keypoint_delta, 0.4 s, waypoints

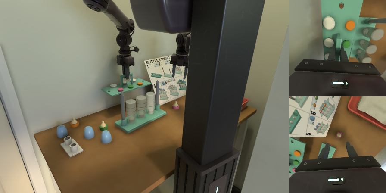R 194 346 1043, -4 99 13, 93 9 -34, 53. L -112 350 1051, 0 100 0, 64 0 -77, 14. Base. Camera 556, -1 41 91, 100 1 0

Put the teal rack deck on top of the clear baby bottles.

R500500500 L509432478491500510508500489 B500500500
